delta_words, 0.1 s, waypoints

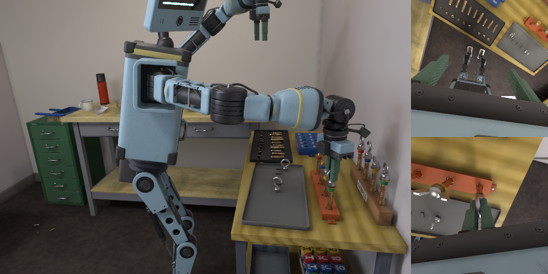R 359 423 838, 0 100 0, 24 -1 -97, 7. L 239 22 1392, 1 100 0, 10 0 -99, 110. Base. Camera 558, -2 31 95, 100 6 0

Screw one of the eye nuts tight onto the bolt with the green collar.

R up 1 away 1 tipaway 1 cw 40 close 7 L near 1 tipaway 0 B500500500
